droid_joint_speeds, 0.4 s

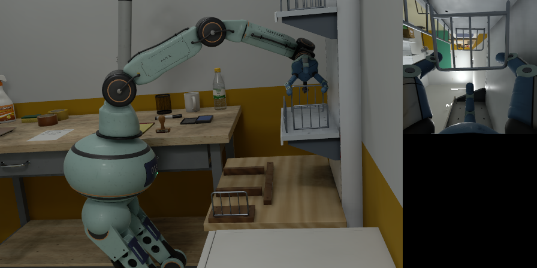R joints -17 51 55 112 -98 -122, 618 -44 1104, 1 -95 -32, 86 -15 48, 93, tips 0 -64 146, 53 30 146, -33 19 145. Torso joints 275. Base. Camera 563 -1673 1337, -18 96 -23, 98 16 -9

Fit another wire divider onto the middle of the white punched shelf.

[0.00, -0.01, 0.01, 0.07, 0.04, 0.00, 0.45, 0.000, 0.000, 0.000, 0.000, 0.000, 0.000, 0.000, 0.000, 0.000, 0.000, 0.000, 0.000, 0.000]
